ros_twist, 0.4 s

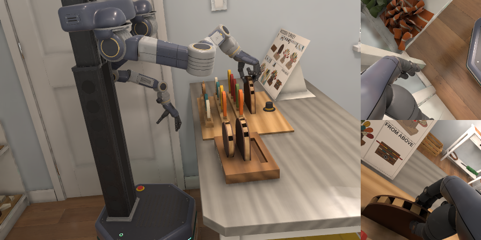R 546 70 897, 3 0 -100, 99 12 3, 17, tips 15 28 124, 24 59 126, 7 59 125, -10 40 66, -21 39 59. L 92 360 562, -42 0 -91, -91 0 42, 96, tips 15 12 123, 21 -106 124, 4 -106 125, -13 -107 122, -28 -104 102. Base. Camera 469 -1275 1310, -17 90 -40, 99 13 -11

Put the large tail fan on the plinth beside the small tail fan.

right_twist: {linear: {x: 0.005, y: -0.060, z: 0.088}, angular: {x: 0.00, y: 0.00, z: 0.00}}
right_gripper: {position: 0.001}
right_thumb: {thumb_x: 0.004, thumb_y: 0.029, thumb_z: -0.011}
right_index: {index_x: -0.003, index_y: -0.015, index_z: -0.006}
right_middle: {middle_x: -0.001, middle_y: -0.012, middle_z: -0.006}
right_ring: {ring_x: 0.000, ring_y: 0.000, ring_z: -0.010}
right_little: {little_x: 0.002, little_y: 0.000, little_z: -0.008}
left_twist: {linear: {x: 0.000, y: 0.000, z: 0.000}, angular: {x: 0.00, y: 0.00, z: 0.00}}
left_gripper: {position: 0.096}
left_thumb: {thumb_x: 0.000, thumb_y: 0.000, thumb_z: 0.000}
left_index: {index_x: 0.000, index_y: 0.000, index_z: 0.000}
left_middle: {middle_x: 0.000, middle_y: 0.000, middle_z: 0.000}
left_ring: {ring_x: 0.000, ring_y: 0.000, ring_z: 0.000}
left_little: {little_x: 0.000, little_y: 0.000, little_z: 0.000}
cmd_vel: {linear: {x: 0.000, y: 0.000}, angular: {z: 0.000}}
